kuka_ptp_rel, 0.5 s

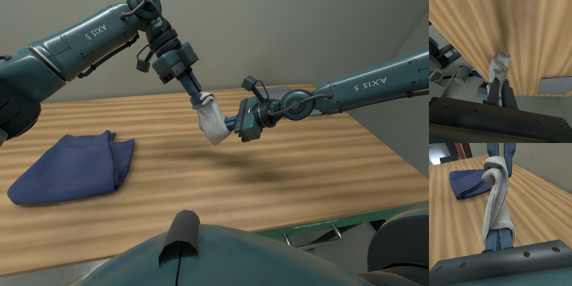R joints -52 134 36 122 -50 0 -41, 463 -81 936, 41 73 -55, 91 -38 17, 4. L joints 93 13 -74 64 -63 93 116, 496 -31 1018, -28 -47 -84, 87 -50 0, 7. Torso joints 311. Base. Head -9 46. Camera 109 -12 1240, 69 -11 -72, -15 -99 0

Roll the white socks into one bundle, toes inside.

R: PTP_REL {A1 -0.03, A2 -0.11, A3 0.17, A4 -0.15, A5 -0.80, A6 0.29, A7 -0.86}
R: GRIP(0.8)
L: PTP_REL {A1 -0.55, A2 -6.69, A3 -1.22, A4 -10.32, A5 -1.42, A6 -0.33, A7 -4.60}
L: GRIP(7.7)
